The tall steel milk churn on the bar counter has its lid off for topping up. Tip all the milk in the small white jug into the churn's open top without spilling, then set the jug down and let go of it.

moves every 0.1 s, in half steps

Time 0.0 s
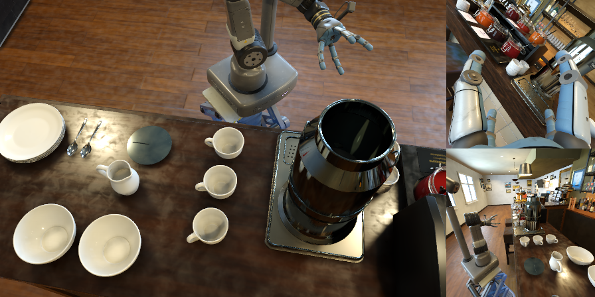C560 R577696436537511408407510464126t500428623i572500623m500572623r428500623e497657472

R497498499t500501500i499500500m500499500
Rm500497501
Rt500509503i498500500m500497501
Rt500509503i498500500m500496501
Rt500508502m500497500
Rt500505501m500497500
Rt500504500m500497500
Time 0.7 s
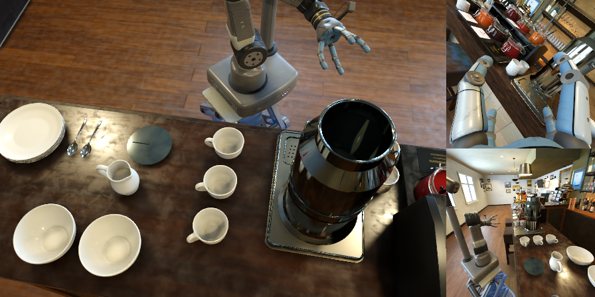C560 R577696436537511408407510464113t500439626i569500623m500566624r428500623e497657472

Rt500504500m500496500
Rt500504500m500496500
Rt500505500m500496500
Rt500505500m500495500
Rt500505500m500495500
Rt500505500m500495500
Rt500505499m500495500
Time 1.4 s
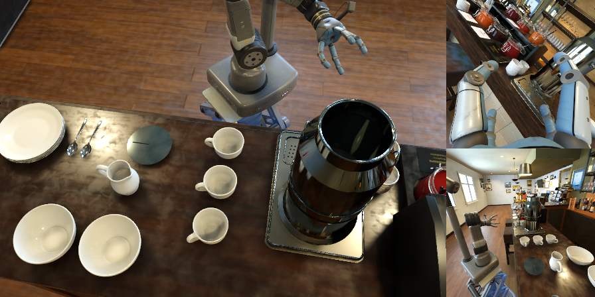C560 R577696436537511408407510464096t500448626i569500623m500558624r428500623e497657472

Rt500505499m500496499
Rt500505499m500496499
R497496499t500505499m500497499
Rt500505499
Rt500505498
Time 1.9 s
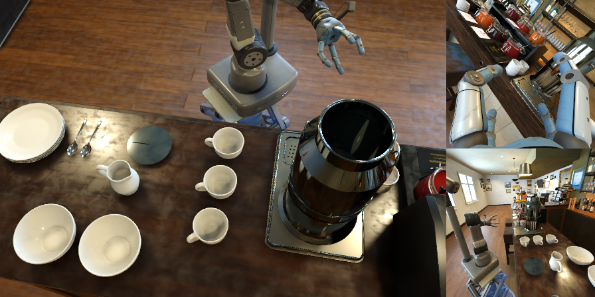C560 R577695436537511408407510464082t500456625i569500623m500552623r428500623e497657472

Rt500504498
hold
R496498498
R492498495499504496500
R488498493501508490500
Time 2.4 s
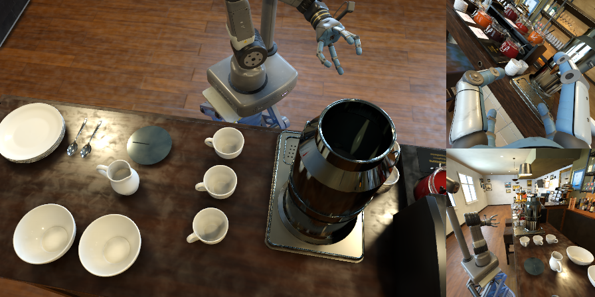C560 R576695435535510407407512466078t500460623i569500623m500552623r428500623e497657472

R486496490501512487500t500499500
R481494486501518483500
R476492485499522477500
R472492483498524475500
R468490480497524473500
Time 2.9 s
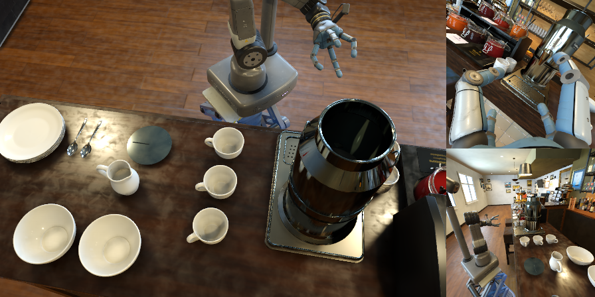C560 R570694431519504402406531483079t500459623i569500623m500552623r428500623e501656473

R468490480496524472500
R468490480496524472500
R468488480496524472500
R466488481493524471500
R466490481491524472500
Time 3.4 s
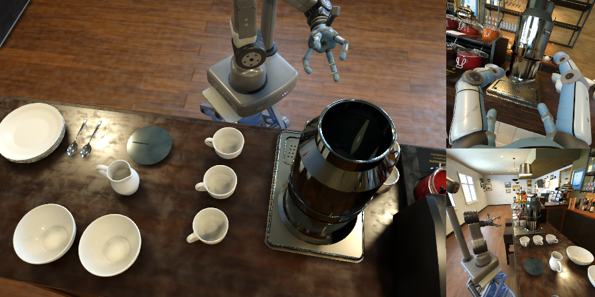C560 R560691426496496400416555501079t500459623i569500623m500552623r428500623e505656475

R465488480491522472500
R464488478491522472500
R462488479489522472500
R461488480487520473500
R460488479486518471500
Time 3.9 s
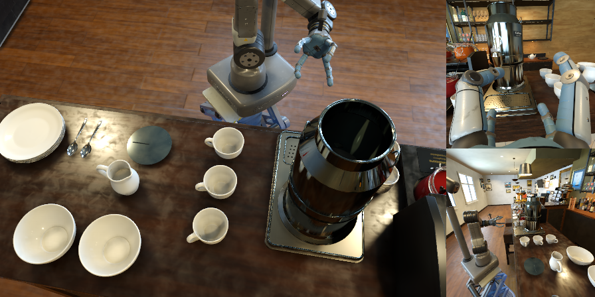C560 R550688420474490404435575509079t500459623i569500623m500552623r428500623e507656475

R460488479488518470500
R459488477486518471500
R457488478486518471500
R454488477485516469500
R451488477485514469500
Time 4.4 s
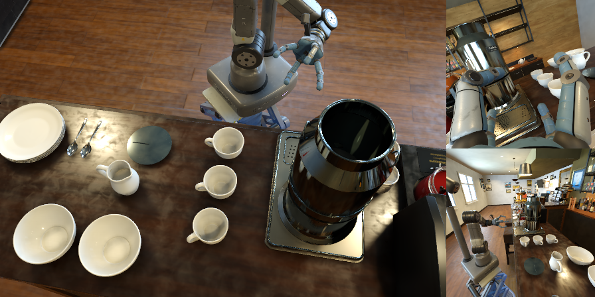C560 R538685414456487411460592506079t500459623i569500623m500552623r428500623e506656476

R451488477483512470500
R451488477483512470500
R449490476484510468500
R449490476484508468500
R448490475484508468500
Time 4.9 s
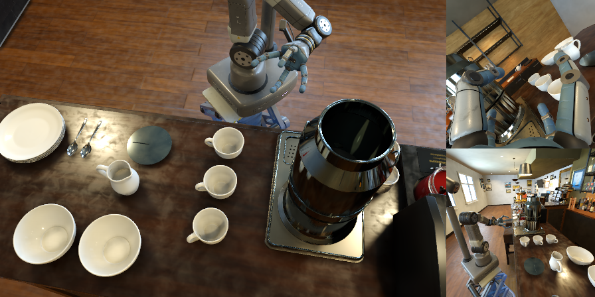C560 R525682408444488418489599493079t500459623i569500623m500552623r428500623e502656479

R446490476484506468500
R444490477485504467500
R444492477486504468500
R444492477485502467500
R444494477487500465500
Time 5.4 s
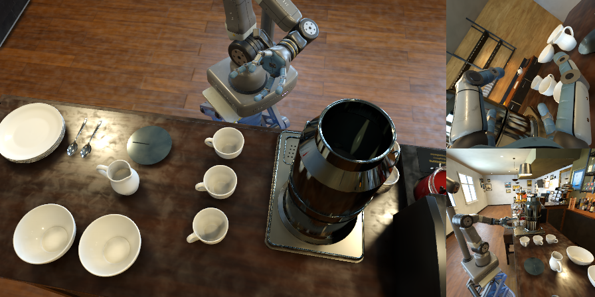C560 R509680401438495422520596478079t500459623i569500623m500552623r428500623e496658486

R444494477489500464500
R444494477490500466500
R441496476490498466500
R440498477491498465500
R440498477493498464500
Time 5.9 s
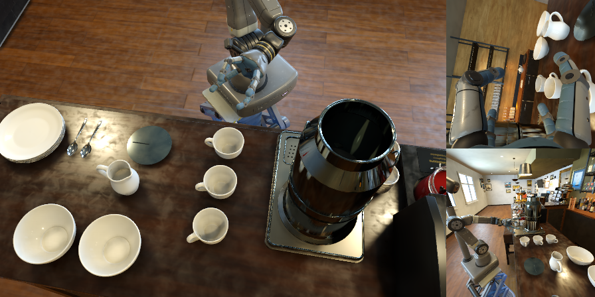C560 R493680395439509421550581470079t500459623i569500623m500552623r428500623e497661498

R440500477493498464500
R440502477495498463500
R437504477498498463500
R447502482498498471500
R472500490499498484500
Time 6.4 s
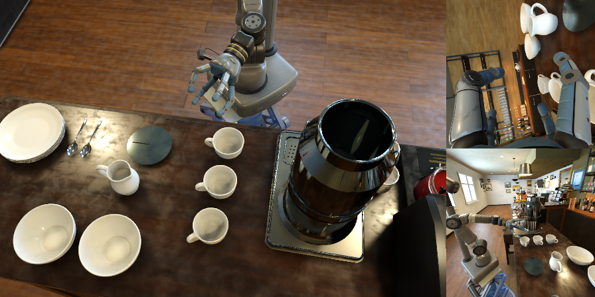C560 R479681389445523419573560468079t500459623i569500623m500552623r428500623e509662504

hold
R499500498500500500500
hold
hold
R497500485501500497500
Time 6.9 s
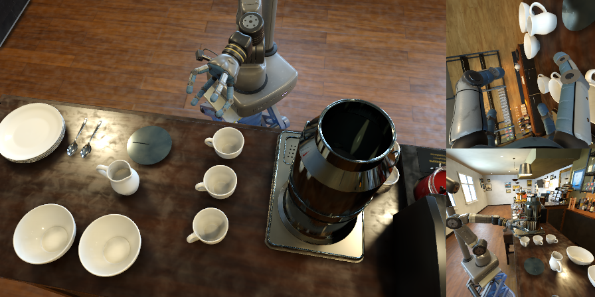C560 R478681389446523419573560468079t500459623i569500623m500552623r428500623e510662503

R496502469501500494500
R492506451502502492500
R485508436504504488500
R470512431506506480500
R457516437506506472500
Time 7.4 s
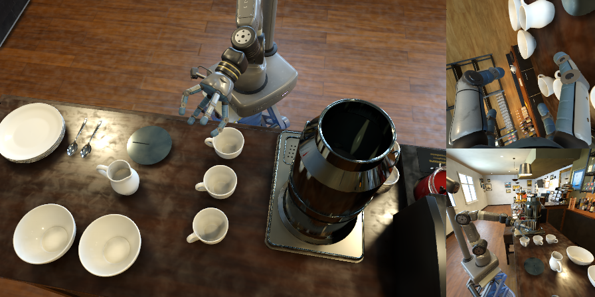C560 R474684373447534422580550467079t500459623i569500623m500552623r428500623e511657488

R450514456506506472500
R449512473505506475500
R452510486505504478500
R455510493504504481500
R455510501502504482500
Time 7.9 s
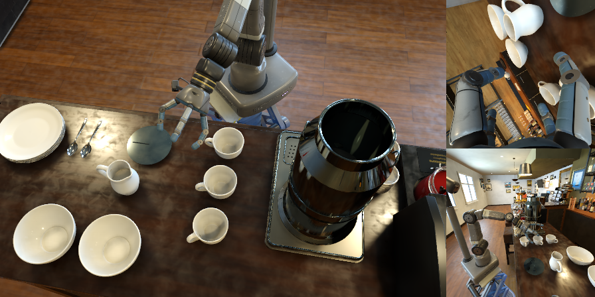C560 R461688368453548426588534465079t500459623i569500623m500552623r428500623e510656475

R454510503502502482500
R454510506502502484500
R452510507502502484500
R452512510502500484500
R448512512501500483500
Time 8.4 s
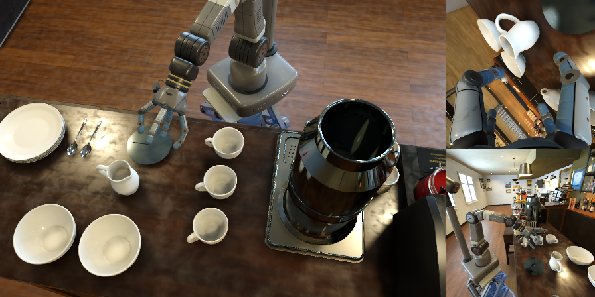C560 R448692370460556427591520465079t500459623i569500623m500552623r428500623e507656470

R442514517500498481500
R435516518500498481500
R433516518498496482500
R433516515498496482500
R446516509500496486500
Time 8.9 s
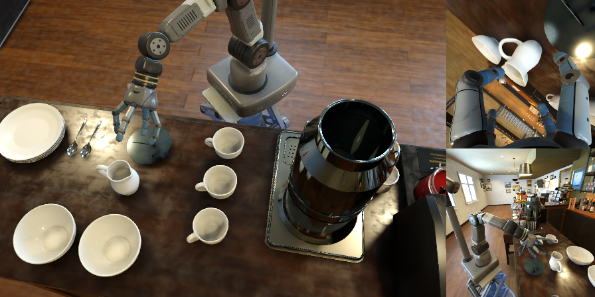C560 R431696374472561426595503468079t500459623i569500623m500552623r428500623e498658464

R462514501501496490500
R482506498498498494500
hold
R501498502
hold
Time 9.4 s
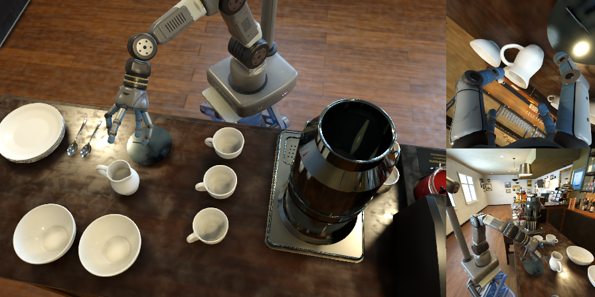C560 R427698374476562425595500469079t500459623i569500623m500552623r428500623e493659461

hold
hold
hold
R503498501
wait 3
R498508489
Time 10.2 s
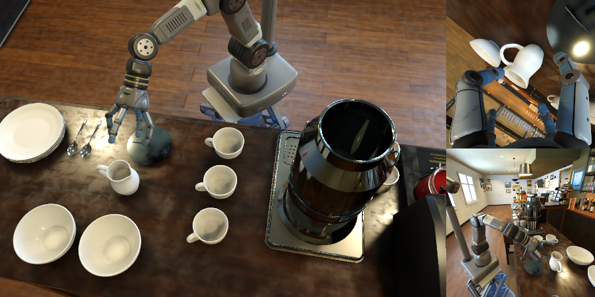C560 R427698374476562425595500469079t500459623i569500623m500552623r428500623e493659461

R496516476
R493526464501498502500
R490532456
R489540450500498500500
R485540448
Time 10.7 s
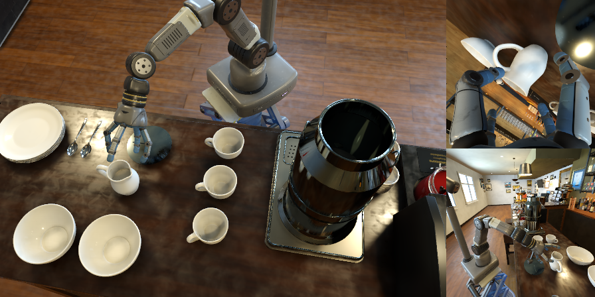C560 R425706364476562425595500470079t500459623i569500623m500552623r428500623e487663454

R485536452
R489528462
R493518471
R494510480t500501500
R496504491t500503500
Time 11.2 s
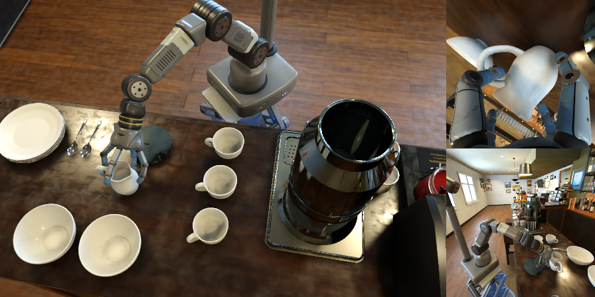C560 R422713353477562425595500470079t500459623i569500623m500552623r428500623e482669446

Rt500506498
R500498500t500504499
Rt500499500
Rt500498501m500491500
Rt500501501m500488501
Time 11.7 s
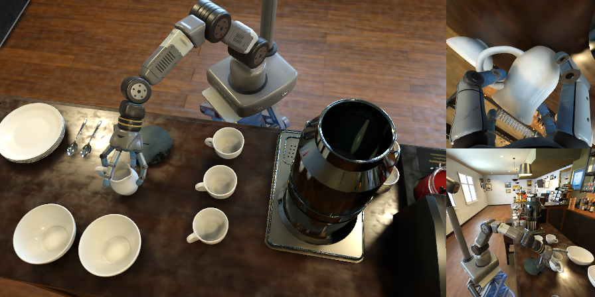C560 R422714353476562425595500470074t500462622i570500623m500550623r428500623e482669446

Rt500510503i499500500m500494503
Rt500505505m500494503
Rt500504505m500494502
Rt500509502m500492501
Rt500517498m500492501
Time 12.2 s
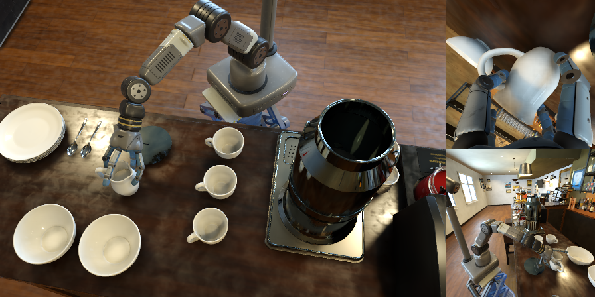C560 R422714353476562425595500470059t500467628i569500623m500540626r428500623e482669446

Rt500524493m500492501
Rt500524492
Rt500524491m500488500
Rt500524489
Rt500523488
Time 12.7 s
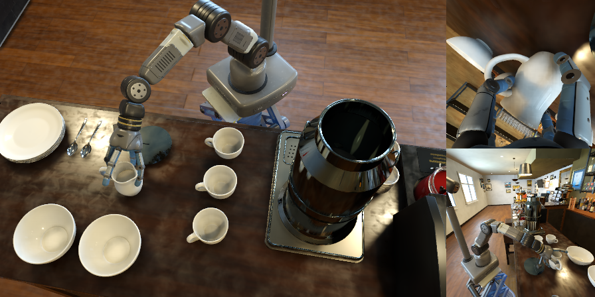C560 R422713353476562425595500470056t500481626i569500623m500550628r428500623e482669446

Rt500522488
hold
R503494501e500494500
R502482499e500484500
R500468500e500470500
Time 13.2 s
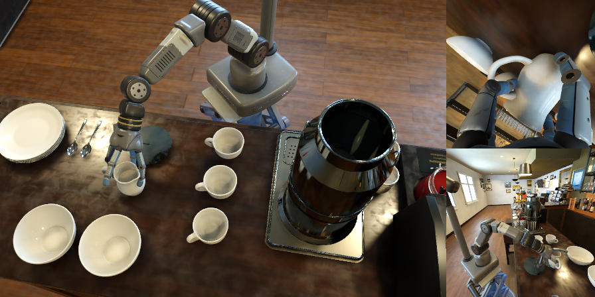C560 R422712353477562425596500470055t500486624i569500623m500555627r428500623e482668446

R499456503e500460500
R501444504e501456502
R499442503e501458502
R501450502e500460500
R501458502e500460500
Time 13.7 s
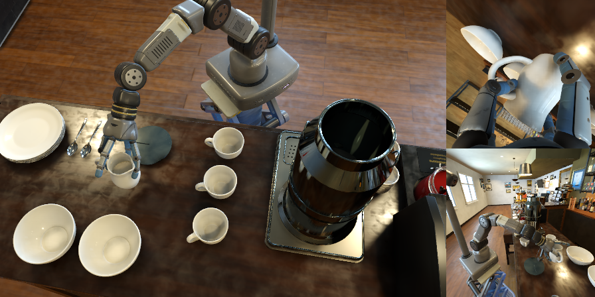C560 R422699353476562425595500470055t500486624i569500623m500555627r428500623e482657446

R501458502e500460500
R499456503e500460500
R501458504e500460500
R502458503e500460500
R501460502e500460500
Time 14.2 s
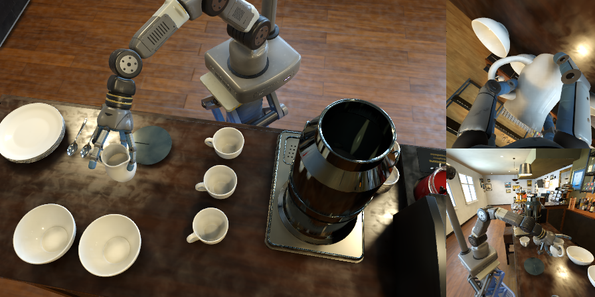C560 R422689353476562425595500470055t500486624i569500623m500555627r428500623e482646446

R501456502e500458500
R499454503e500456500
R499454503e500456500
R502454503e500456500
R502456503e500458500
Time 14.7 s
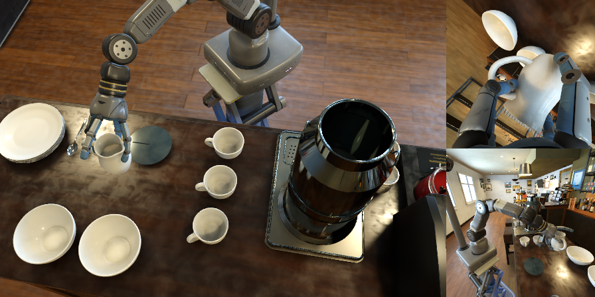C560 R422677353476562425595500470055t500486624i569500623m500555627r428500623e482634446

R501458502e500460500
R501464502e499460498
R501474502e499464498
Re499480498
hold
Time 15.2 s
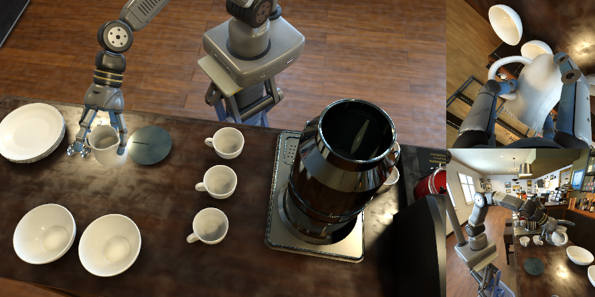C560 R422669353476562425595500470055t500486624i569500623m500555627r428500623e482624446

R501498504
hold
hold
R517486501
R535478499
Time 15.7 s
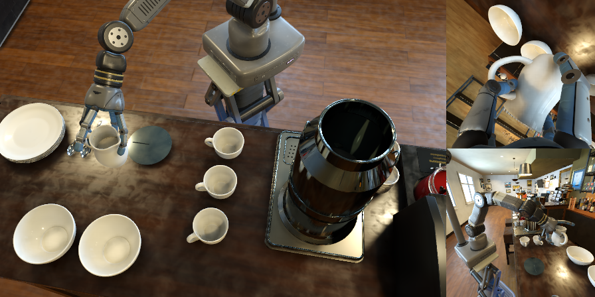C560 R423669353476562425595500470055t500486624i569500623m500555627r428500623e483625446

R553468497496498498500
R563458495495494496500
R574448492493492497500
R580442491492490495500
R585442488492486495500
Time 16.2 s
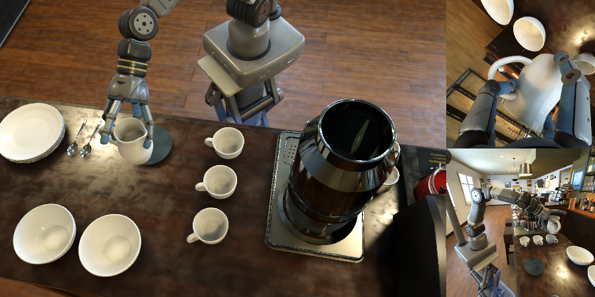C560 R441658350482559421597497476055t500486624i569500623m500555627r428500623e492619451

R587446486494484494500
R590450484497484495500
R590452484499484498500
R590452484499484503500
R589450487499484506500
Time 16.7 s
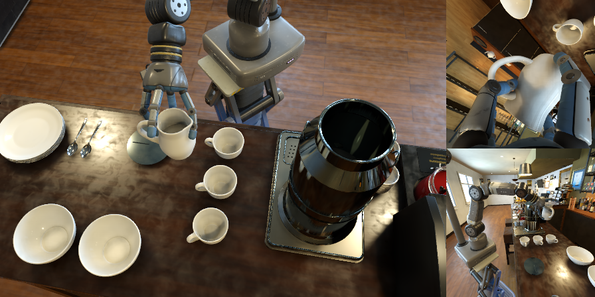C560 R466645345495557418599495490055t500486624i569500623m500555627r428500623e499616454

R589450487499486510500
R588448485499486513500
R587448486499488517500
R581450488497490521500
R567456490493492519500
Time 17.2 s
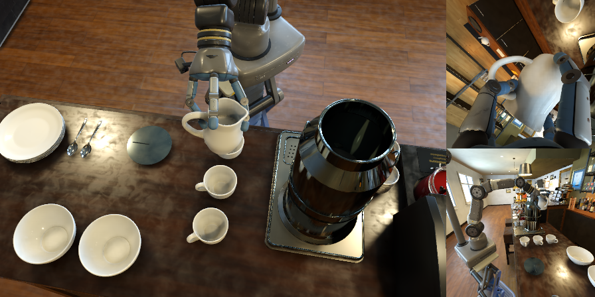C560 R491633341496556417600510502055t500486624i569500623m500555627r428500623e505615454

R554462491491494515500
R537472495490494511500
R521482499493496507500
R508490502
hold
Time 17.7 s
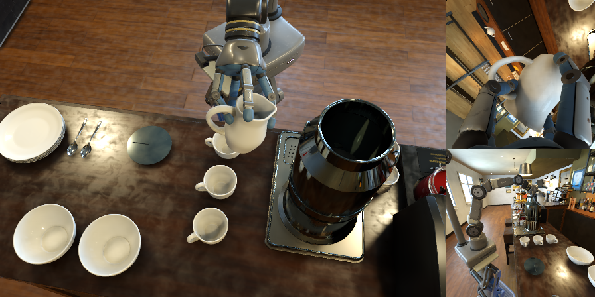C560 R500627339494550414598520505055t500487624i569500623m500555627r428500623e508615454

hold
hold
hold
hold
R496496505
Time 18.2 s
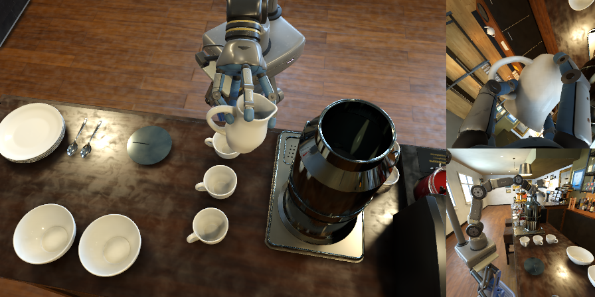C560 R500627339494550414598519505055t500487624i569500623m500555627r428500623e508615454

hold
hold
R498496504
hold
R501494502498500501500
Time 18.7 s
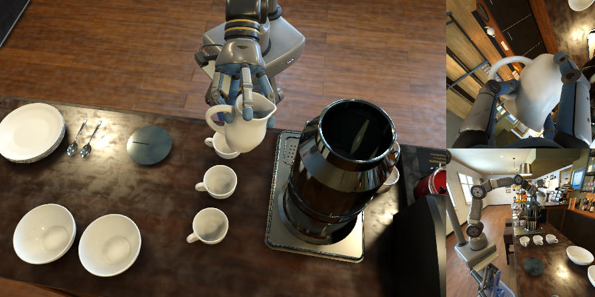C560 R500627339494550414598519505055t500487624i569500623m500555627r428500623e508615455

R514488500495500503500
R531482496493500507500
R545474492489500512500
R554470488483498518500
R561466487485498524500
